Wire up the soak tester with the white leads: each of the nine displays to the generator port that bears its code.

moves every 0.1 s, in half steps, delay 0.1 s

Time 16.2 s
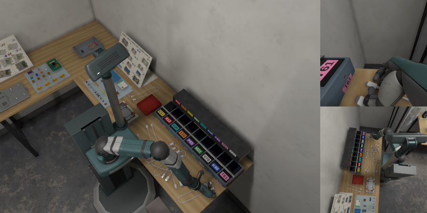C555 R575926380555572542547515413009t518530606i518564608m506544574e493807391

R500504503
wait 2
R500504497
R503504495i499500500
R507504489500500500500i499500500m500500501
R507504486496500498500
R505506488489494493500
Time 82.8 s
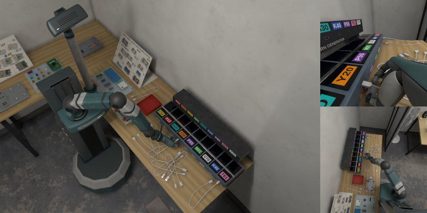C555 R519920463555572542556505418002t516533607i519557608m507545562e432804471

Rt501498500m500499506
R500500497i499505500m500500506
Rt501502500i500500499m500500506
Rm500500506
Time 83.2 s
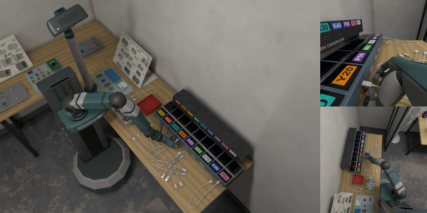C555 R519920462555572542556505417011t517528607i517566608m507544568e432804471

Rt500497500i500502500
R498494501
R496488498
R492478494500502500500
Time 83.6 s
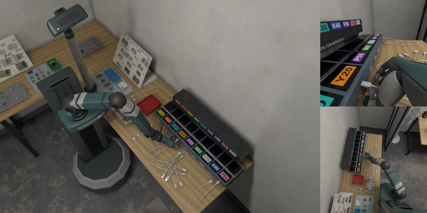C555 R518919462555572542556505417013t517527607i517567608m507544573e432804471

R487470490m500500501
R488470492500502500500
R491478492
R496490495
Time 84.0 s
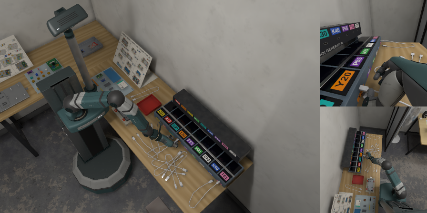C555 R516914460556572541555505417014t517526607i517567608m507544574e430799470

R497496497
hold
hold
B499500500
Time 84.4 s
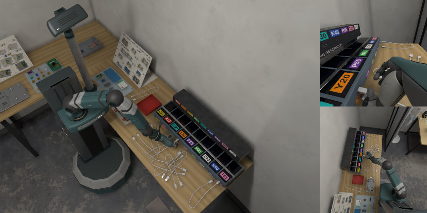C555 R516913460556572541555505417014t517526607i517567608m507544574e429798470

B491500500
B477500500
B461500500
B450500500
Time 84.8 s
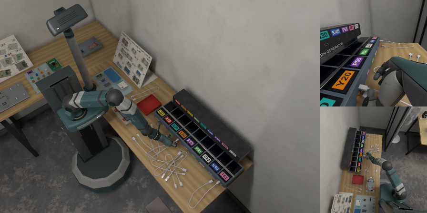C555 R514913462556572541555505417014t517526607i517567608m507544574e426798473

B444500500
B445500500
B452500500
B464500500
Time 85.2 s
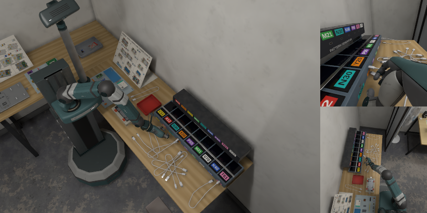C555 R500913480556572541555504417014t517526607i517567608m507544574e413798490

R502502499 B481500500
hold
hold
hold
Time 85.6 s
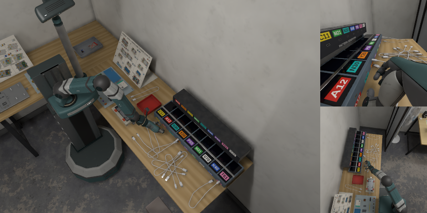C555 R493913487556572541555504417014t517526607i517567608m507544574e407798497

hold
hold
hold
R497500503495496504500
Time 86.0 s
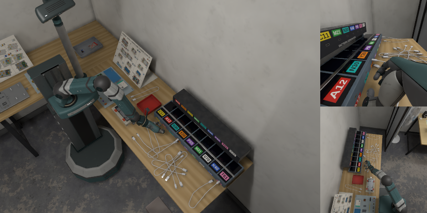C555 R494913487556572541555505417014t517526607i517567608m507544574e407798497

R492500506488490507500
R488502510477478513500
R481506515468470518500
R475506520459458523500
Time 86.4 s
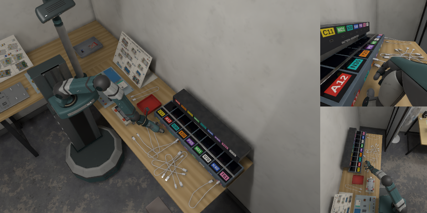C555 R492913488549578539561501421014t517526607i517567608m507544574e406796498

R472504523452448526500
R469506525450444528500
R469506525452440529500
R469508525453438528500
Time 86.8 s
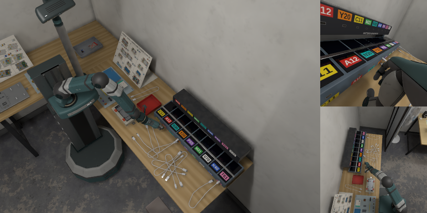C555 R484916492520596520588492452014t517526607i517567608m507544574e404791501

R469508525455436527500
R470508527457436527500
R472508526461436524500
R474508522465442521500
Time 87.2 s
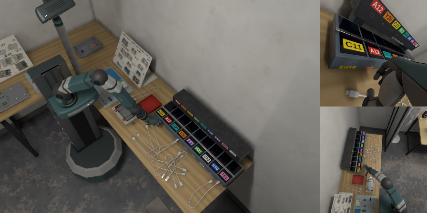C555 R478917496500600495600500492014t517526607i517568608m507544574e404789504

R477508519473452517500
R485506513482466512500
R492504509488478507500
R497502505495488504500
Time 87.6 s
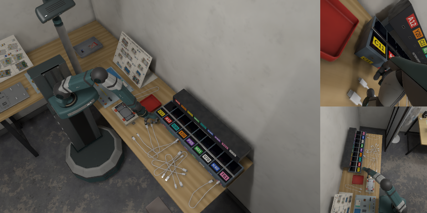C555 R473919498493596473596513525014t517526607i517568608m507544574e404789506

R498500504498496501500
hold
hold
hold
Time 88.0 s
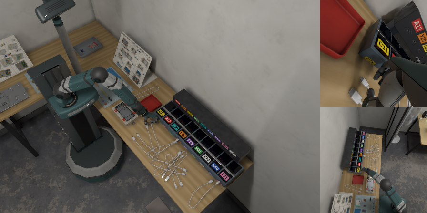C555 R473919499494595471594516530014t517526607i517568608m507544574e404789507

R502506499t500502499i500498499
R503514497t501508497i501492497m500500498
R504522499t500503499i500497499m500500499
R503528500t501509497i501492497m500500498
R501526502t500499500i500499500m500500501
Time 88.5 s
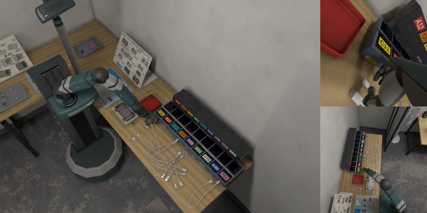C555 R473922499493595471594516530007t517531605i518562606m507544573e405791507

R500522500t501505498i501493498m500500498
R500514500t500497502i499504502m500500502
R500510500t500497502i499504502
hold
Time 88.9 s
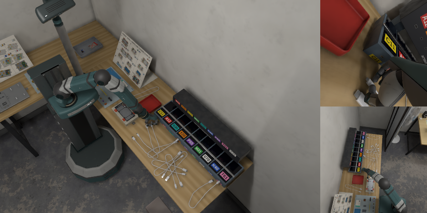C555 R474926499493595471594516530002t518534604i519559605m507543572e407794507

hold
hold
R503502500i500502502
R508500501
R513500503i499503502
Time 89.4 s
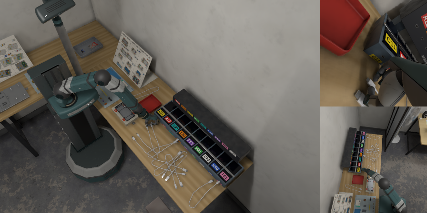C555 R474927499494595471594515530008t518530606i518562607m507543575e407795507

R517502505502502496500
R515504503503506487500i499503502
R510504500505510481500i499503502
R507504499505510481500i499505502
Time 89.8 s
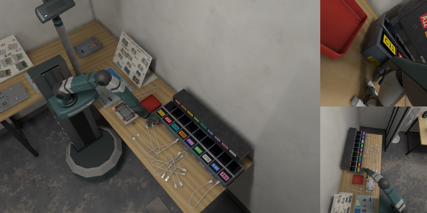C555 R477927500498596472596510528007t518530606i518561607m507543575e408796507

R507504499505508483500
hold
Ri499506502
Ri499507502
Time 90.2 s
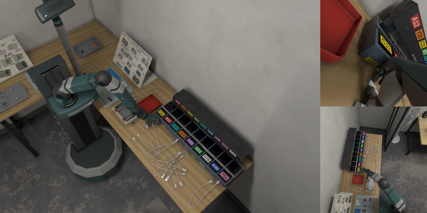C555 R477927500506597475597500523007t518530606i518561607m507543575e408797507

hold
Ri499508502
R505502496
R505502493500502500500
Ri499508503
R506500492
Ri498508503
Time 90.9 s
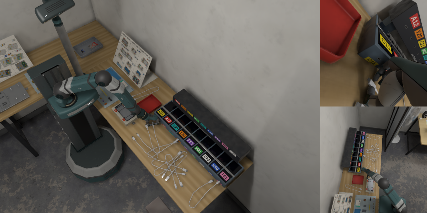C555 R477927500506597475597499522008t518530606i518563607m507544575e408797507

hold
hold
Rt500505500i500497501
Ri501496501
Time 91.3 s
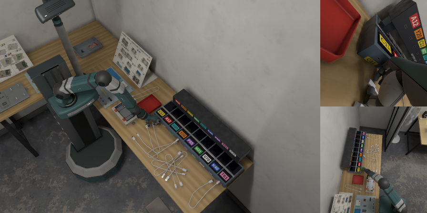C555 R477927500506597475597499522008t518530606i518564607m507544575e408797507

Ri501495500
Ri501495500
Rt500497500i500499500
Rt500500499i500497499m500500499
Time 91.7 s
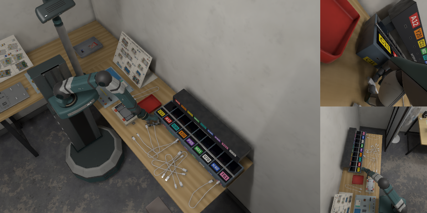C555 R478927500506597475597499522002t518534607i519559608m507543575e408797507

Rt501504497i501495497m500500497
Rt501508496i501494496
Rm500500497
R499498498t500505498i500495498m500500497
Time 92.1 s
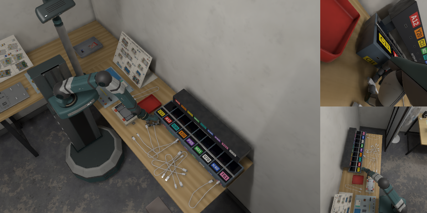C555 R478927499506597475598500522002t518534605i519558607m507544572e408797507

R499490498t500503499i500497500m500500497
R500482500m500500497
R500480500m500500497
R500482500t500504498i501496498m500500497
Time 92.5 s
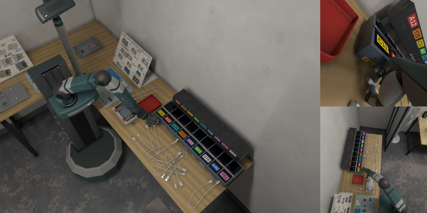C555 R478925499506597475598500522001t518534606i518558608m507544568e407795506

R500488500
Rm500500497
hold
hold
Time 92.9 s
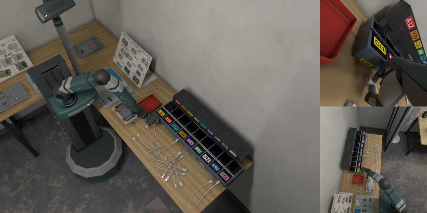C555 R478923499506597475598500522001t518534606i519558608m507544565e406793507

R503492495503506500500
R507484486510514500500t500503499i500496499m500501500
R514480476517526499500m500501501
R516482466524536498500i500497499
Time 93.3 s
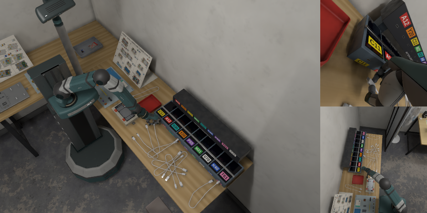C555 R479921498504598479599499516002t518534606i518558608m507544564e406792506

R521490457532548497500
R525500451536554496500m500500501
R523516455534554498500
R521528465532548495500
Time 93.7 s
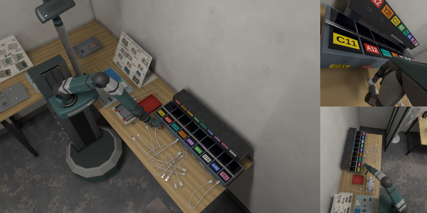C555 R484920489503600503597498476002t518534606i518557608m507545565e406795500

R512534477529542492500i501496498
R507530489527540488500t501504498m500500499
R503520497529542482500t501505498i501495497
R500512503534544475500t501504498i501496497m500500498
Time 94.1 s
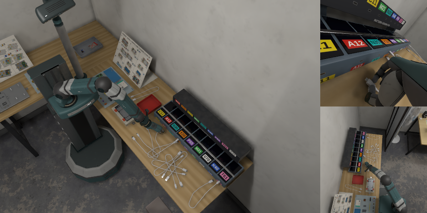C555 R487926487511597520587500451002t518534606i519557608m507545565e408800498

R498508504536546468500t501505498
R498506504539546463500i501495497
R498506504536540462500t501506497
R500506503532530466500
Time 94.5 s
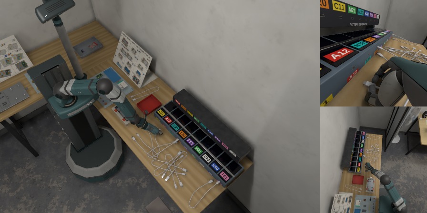C555 R488927489542583536567498425002t518534606i519557608m507545563e410804497

R500504503522520477500m500501499
R498504501514512483500
hold
R500502500
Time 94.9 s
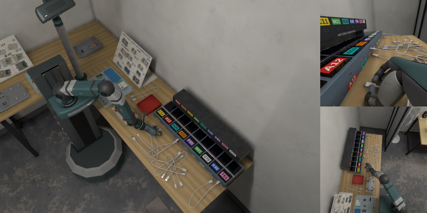C555 R488926489559570540556500417002t519534606i519557608m507545563e411808497

R500502500500500500500
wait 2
R500502500497496505500
R500502500495494509500
R500502500495496507500
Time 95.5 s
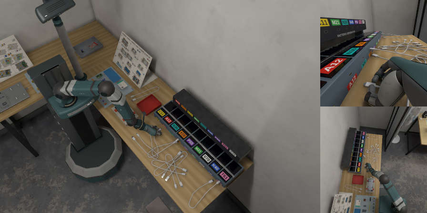C555 R488926489559570540556500417002t519534606i519557608m507546563e411809497

hold
Rt499505498
hold
R500500500
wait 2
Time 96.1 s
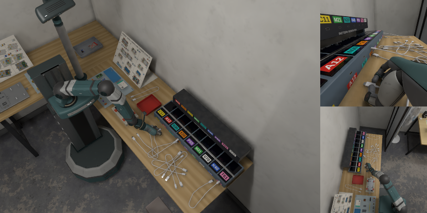C555 R488926489556573540558500418002t519534606i519557608m507546563e411808497

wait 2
Rt500502499i500498499
Rt500499500i500501500
Rt500497501i500503500
Rt500496501
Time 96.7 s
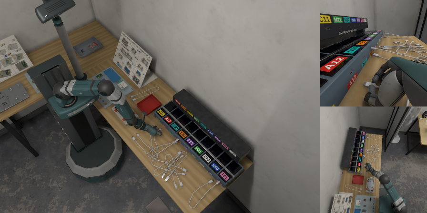C555 R488927489556573539558500418004t519533606i519558608m507546563e411808497

Rt500497500
Rt500500499i500502500m500499505
R500500500i499502500m500499506
R500502500t499501500m500500506
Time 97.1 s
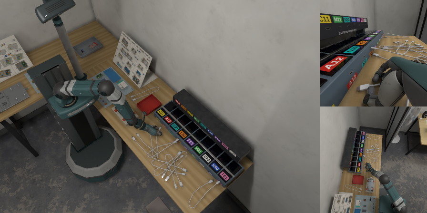C555 R488927489556573539558500418007t519531606i519561608m507545565e411808497

R500504500m499500506
Rm499499505
hold
R500502500
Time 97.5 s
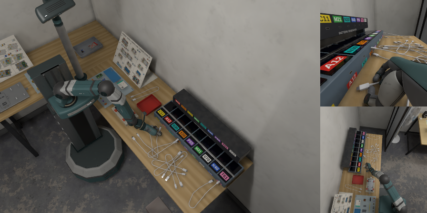C555 R488927489556573539558500418006t518531606i518562608m506544572e411808497

Rm500500502
Rt500501500
hold
hold
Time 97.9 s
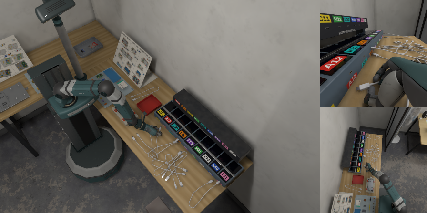C555 R488927489556573539558500418005t518532606i518562608m506543573e411808497

Rt499495500i499506500
Rt499493500i499507500m500501502
Rt499493500i499507500
Rt499495501
R503502503i500503501
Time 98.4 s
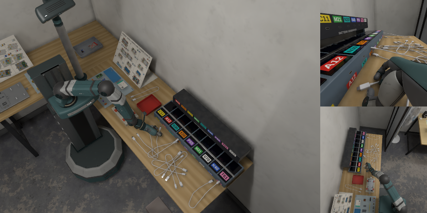C555 R488927489556573539558500418015t517526606i517568607m506544575e411808497

R504502507501498502500t499502500i500498500m500500499
R507502512t500505499i501494499m500500497
R511504517500496500500t500507498i501493498
R512502518500496500500m500500497
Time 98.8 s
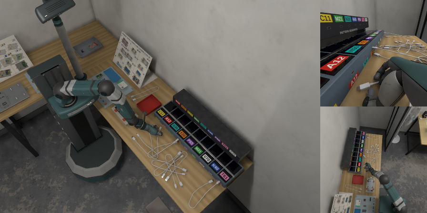C555 R489927490555573540559500419012t517528606i518566607m506544573e411808497

R510502518500496500500m500500497
R507500512t500495502i499503502m500500503
Ri499504502
R501500502t500494502m500500505
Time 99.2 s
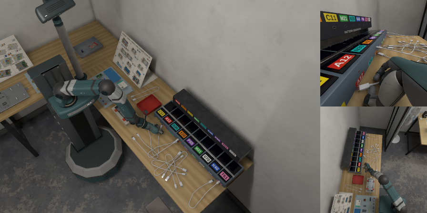C555 R491927493554573541560500420009t517530605i518564607m506543572e412809499

hold
Ri500502500
Rt500501500i500498500
Rt500505500i500495500m500501500
Rm500500499
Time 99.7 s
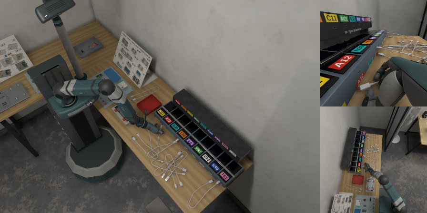C555 R491927493554573541560500420013t518527607i517566608m506543575e412809499

Rt500504500i501495500
Ri501495500
Rt500502500i501495500
Rt499497500i500495500
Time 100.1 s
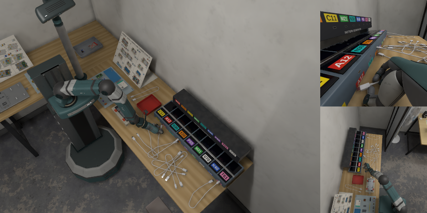C555 R491927493554573541560500420006t518531607i518561608m506543574e412809499

Ri500495500
Ri500495500
Ri501495500
Ri501495499
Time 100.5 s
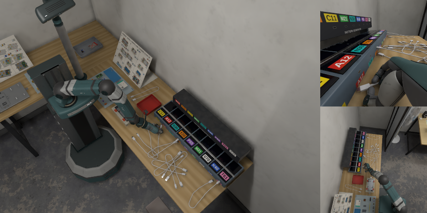C555 R491927493554573541560500420005t518529606i519556608m506543574e412809499

Ri501495499
Rt500502499i500498498
Rt500504499i500496498m500500498
Rt500505499m500500497
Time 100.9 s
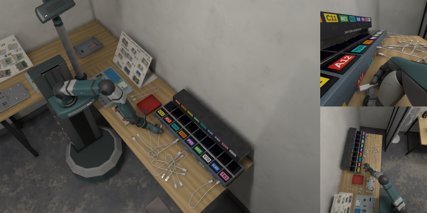C555 R491927493554573541560500420004t517529606i519553608m506543574e412809499

Rt500505498i501495497m500500497
R497500497t500505498i501493496m500500497
R496494495t501506497i502492495m500500497
R498484494i502491495m500500497
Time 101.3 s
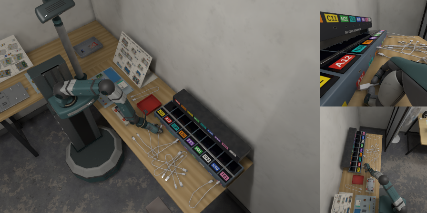C555 R491927494554573541560500420002t518532606i519554609m506543571e412808499

R499478496t500506497i502490495m500500497
R499482498t500505498m500500497
R499488498t500506498i501495497m500500497
R502494499500500500500t500507497i501494496m500500497
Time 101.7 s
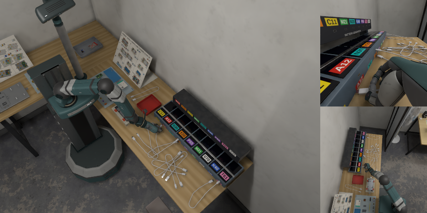C555 R490924493554573541560500420000t518536605i520547606m506543567e410805499

Rt501508497i501496497m500501498
Rm500501498
Rm500501499
R498498501t501506497i501497497
R497496503497498503500t500499500i499506500m500499504
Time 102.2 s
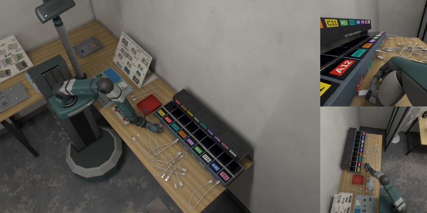C555 R490923493554573541560500420000t518537605i520548606m506544563e410805499

R495494504494494508500t500493499i498516501m500500506
R491492508490490510500t499488502i498519502m500498508
R488488510489488514500t499490502i498514502m500499507
R487486513487486516500m500500505
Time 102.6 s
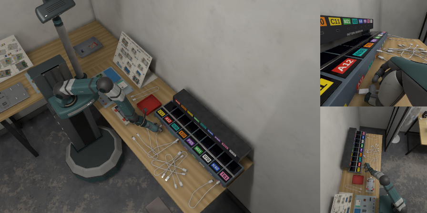C555 R489922494550577540563499422006t518532605i519561607m506544569e409802500

R489488512489486514500
R494492508492490509500
R495494504497494505500
hold
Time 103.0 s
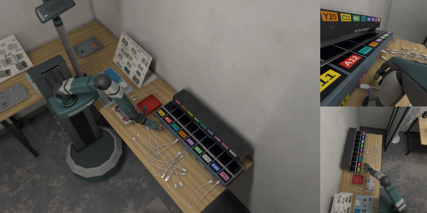C555 R486920496539584538570500428014t517526607i518568608m506544574e408797501

hold
R500500500500500500500
hold
R500500500
hold
R504502502t500501499i500498499
R511506504t500504499i500496498m500500499
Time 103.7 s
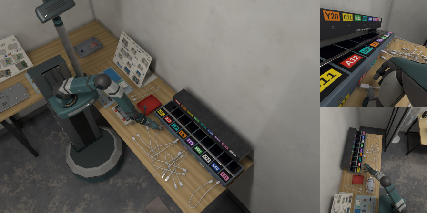C555 R486920496538585537570500429014t517526607i518568608m506544574e407797501

R516514507500498500500t500502499i500498499m499500500
R520522509t500504499i500496499m500500498
R516528507500498500500t500499501i500501501m500500501
R508528504t500501500i500498500m501500500
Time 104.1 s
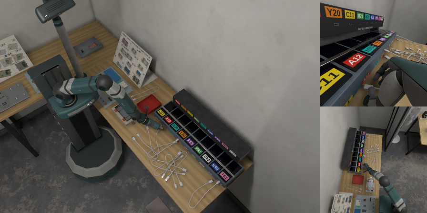C555 R490923497537585538571500430009t517530605i518564607m506543573e409800502

R503522500t500498501i500502501m500500502
R500514500m500500501
R499508498
R499504498
